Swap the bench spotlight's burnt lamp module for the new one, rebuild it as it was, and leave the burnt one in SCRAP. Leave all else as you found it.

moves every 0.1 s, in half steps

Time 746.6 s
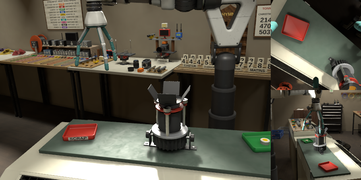C519 R460558504500600500600500490175t500404700i583548700m417548700e467489596

R503498501
B495502500
B483507500
B468512501
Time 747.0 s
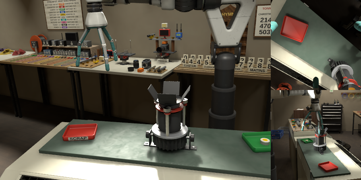C519 R461559507500600501600500490175t500404700i583548700m417548700e469489599

R510490510 B458516501
B458516501
B467513500
B483506500
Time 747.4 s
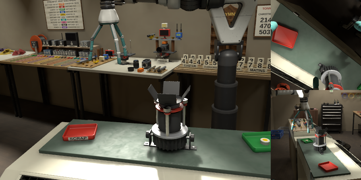C519 R471557524499600500600501490175t500404700i583548700m417548700e476489614

hold
hold
hold
hold
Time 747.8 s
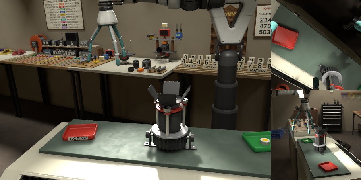C519 R469559523500600500600500490175t500404700i583548700m417548700e477489615

hold
hold
hold
hold
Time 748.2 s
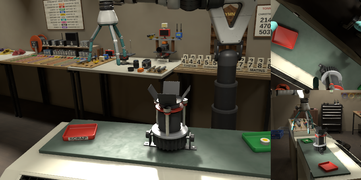C519 R470558523500600500600500490175t500404700i583548700m417548700e477489615

hold
hold
R512498489500502500500
R526498472
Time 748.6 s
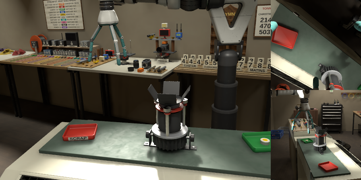C519 R470558522500600500599500490175t500404700i583548700m417548700e477489614

R549500444500504500500
R568502420500506500500
R580502401500506500500
R585502394500506500500
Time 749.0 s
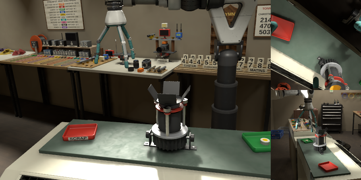C519 R481559509500600500599500487175t500404700i583548700m417548700e474493603

R588502395500506500500
R588502395498506501500
R586502396498506501500
R586502396498508501500
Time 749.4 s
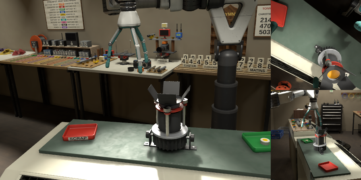C519 R494560491500600500599500484175t500404700i583548700m417548700e473500582

R588502395
R589502396500506500500e527528378
R589500396500506500500e536526378
R584500399500506500500e539520388
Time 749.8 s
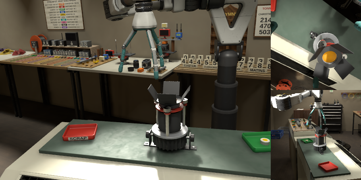C519 R508560474500600501598500480175t500404700i583548700m417548700e477506560

R574500414497506499500
R559502433498506501500
R537498459
hold
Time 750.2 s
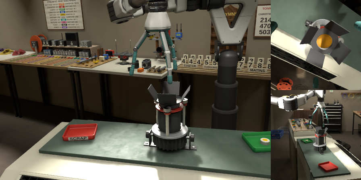C519 R517561462500600500597500477175t500404700i583548700m417548700e483509546

hold
hold
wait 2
R504496503
R505494504
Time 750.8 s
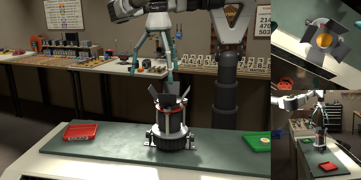C519 R517561462500600500597500477175t500404700i583548700m417548700e483509545

R506494506
hold
hold
hold
R504508500
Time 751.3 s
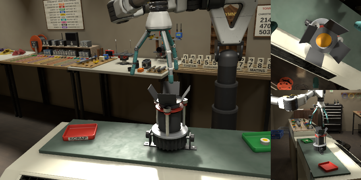C519 R518561463500600500597500477175t500404700i583548700m417548700e483509545

R506522499
R508552498
R508578498500502500500
R509580500
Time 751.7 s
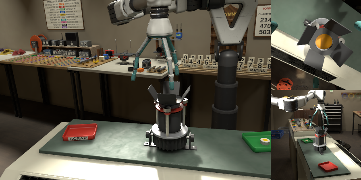C519 R518568462500600500597500477175t500404700i583548700m417548700e484511545

R507566501
R505536502
R505516502
hold
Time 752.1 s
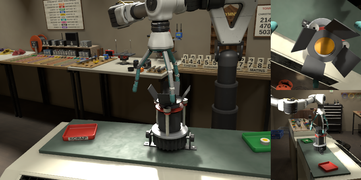C519 R519576462500600500597500476175t500404700i583548700m417548700e484514546

hold
hold
Rt500503500i498499500m502499500
R501498502t500508500i493496500m507496500
Rt500512500i490494500m510494500
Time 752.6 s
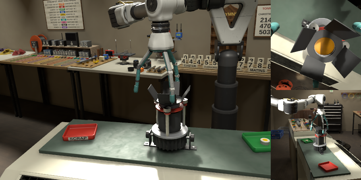C519 R519577462500600500597500476167t500410700i578545700m422545700e484514546

Rt500511500i490494500m510494500
Rt500511500i490495500m509495500
Rt500511500i502501500m499501500
Rt500511499
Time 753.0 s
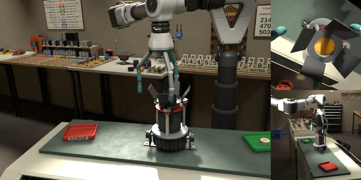C519 R519577462500600500597500476151t500425700i575543699m426542699e484515546

Rt500511500
Rt500512500
Rt500513500
Rt500512500
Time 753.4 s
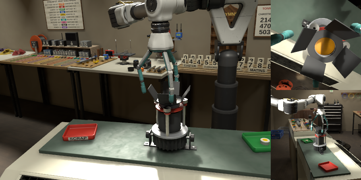C519 R519577462500600500597500476142t500442699i576543699m425543699e484515546

Rt500512500
Rt500512500
Rt500512500
Rt500502500i494497501m505497501
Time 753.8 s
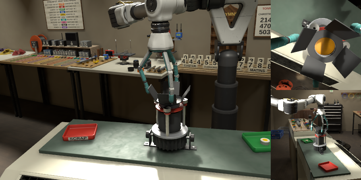C519 R519577462500600500597500476133t500455699i576543699m425543699e484515546

Rt500510498i479488503m521488503
Rt500504500i499500500m500500499
R501496502t500511499i487494503m513493503
Rt500521496i470485504m530485504
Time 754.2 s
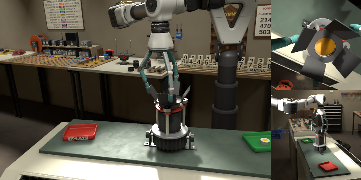C519 R519577462500600500597500476125t500460699i573541700m428541700e484515546

Rt500530492i453474502m546475502
R504492503
R505486502i455477502
R505480502t500526494m544478502
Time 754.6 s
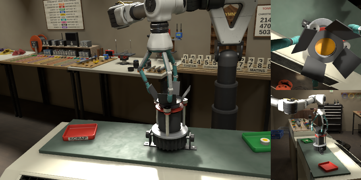C519 R519577462500600500597500476119t500464698i571539700m430539700e484515546

R505474502t500525494m543479502
R504478503t500522495i455479502m544480502
R501478502i456480502
R501476502
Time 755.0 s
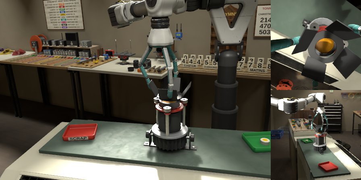C519 R519573462500600500597500476117t500465697i571539700m430538700e484513546

R504476503i456481502m544481502
R504476503
R504478503i456482502m544482502
hold
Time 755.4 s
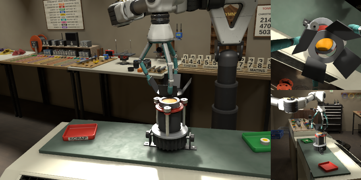C519 R519570462500600500597500476117t500466697i571539700m431539700e484512545

R504490503
Rt500521496i455483503m544483502
hold
hold
R511492499500496500500t500515497i462487503m538487503
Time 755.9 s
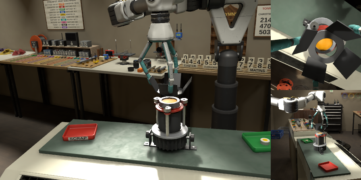C519 R519569462500600500597500476117t500467697i571540700m431540700e484512545

R522490495500494500500t500511499i467490504m533490504
R552492483500492500500t500509500i470492504m529493504
R580500472500490500500t500507500i473494504m527494504
R607510462500488500500t500506500i475494504m525494504e542512436
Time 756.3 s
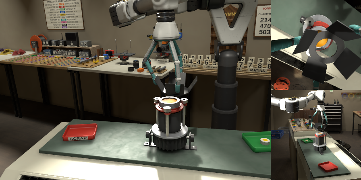C519 R525569459500600500598500480120t500466698i571542700m429542700e487513540

R620518457500488500500t500504499i476495503m524494503
R626522456500488500500i477495503m523495503
R627526458500488500500t500503499
R625532457497488499500t500502500i478495503m522496503
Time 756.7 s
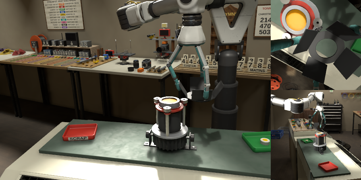C519 R545572452500600501599500487121t500465698i572542700m429542700e496516527

R623538458497488499500i478496503
R614554462497488499500
R603568464499486498500
R577592474500486500500i479496504m521496503
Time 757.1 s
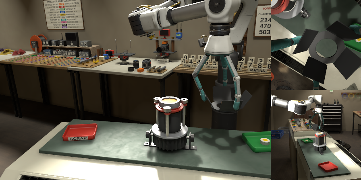C519 R562579445500600500600500493121t500465698i572542700m429542700e508521517

R549612485500488500500e536546487
R524624494498490501500t500502500e520550503
R510630501497492499500e513554511
R504630503e512554514
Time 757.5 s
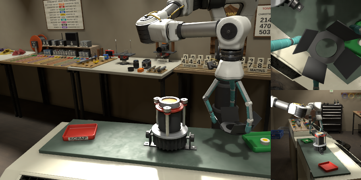C519 R570601442500600500600500500122t500464699i572543700m429542700e514529515

R502626504499496498500
R502602504
R502576504
R501546502i479496503
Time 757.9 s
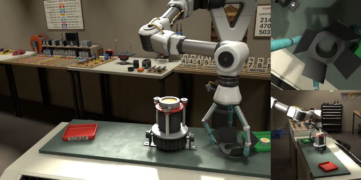C519 R570619442500600500600500502122t500464699i572543700m429542700e517537517

R501526502
R503510501
R504502503
hold
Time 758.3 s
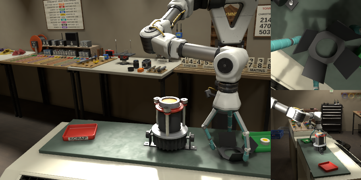C519 R570623442500600500600500502122t500464699i572543700m429542700e517538517

hold
Rt500501500i489498502m510498502
Rt500499500i500500501m500500501
Ri501500500m499501500
Rt500498500i501501500m499501500
Rt500498500i501501500
Rt500497500m499501500
Rt500487500i507504500m493504500
R503496501t500476501i508504500m490506500
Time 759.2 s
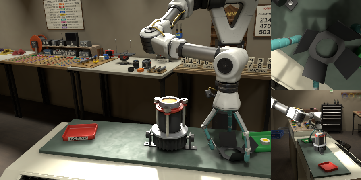C519 R570623442501600500600499502134t500458699i578545699m424545700e517538517

R503480501t500468501i506503500m493504500
R503456501t500466500
R501420502t500470499
R502388504t500478499
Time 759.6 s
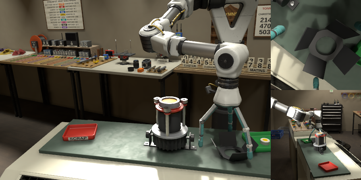C519 R570618442500600500600500502173t500415700i584548699m416549699e516536517

R501366502500496500500
R501358502501494502500
R501356502501490502500e485434485
R496358505501488502500e484434488
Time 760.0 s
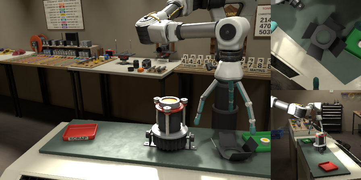C519 R570598442500600500600500504175t500404699i584548699m416549699e513527515

R469372515500486500500e466436505
R438394529500486500500
R407428542502486499500
R386458549502486499500
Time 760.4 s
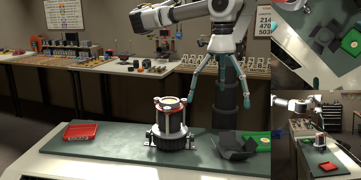C519 R562577446500600499599500513175t500404699i584548699m416549699e506518518

R376486552503486501500
R371500552501486502500
R374508553501486502500
R380508552500486500500
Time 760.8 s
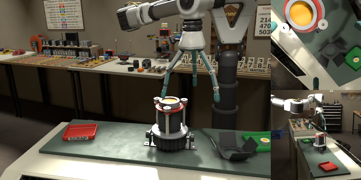C519 R540576454500600500598500521175t500404699i584548699m416549699e493516532

R401508543500486500500
R427506533500488500500
R460502519
R484500509
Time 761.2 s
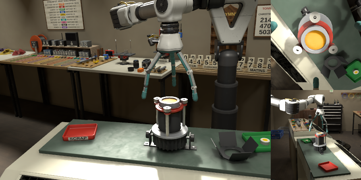C519 R527578459501600500596500527175t500404699i584548699m416549699e486515542

hold
hold
hold
R502516504t500504500i497499500m503498500
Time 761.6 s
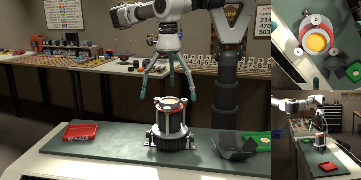C519 R525578460500600500596500528175t500404699i584548699m416549700e486515542

R502536504t500510500i493496500m507495500
R502548504t500513500i490494500m510494500
R501544502t500513500i490494500m510494500e500512504
R503528501t500513501i490494500m510494500e499504503
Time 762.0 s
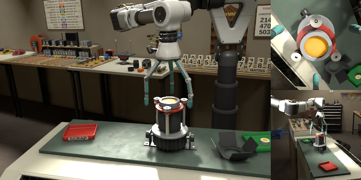C519 R525584460500600500596500528154t500418699i573542700m427542700e486517543

Rt500513501i490494500m510494500
Rt500512500i490494500m510495500
Rt500510500i490494500m510494500
Rt500510500i490494500m510494500
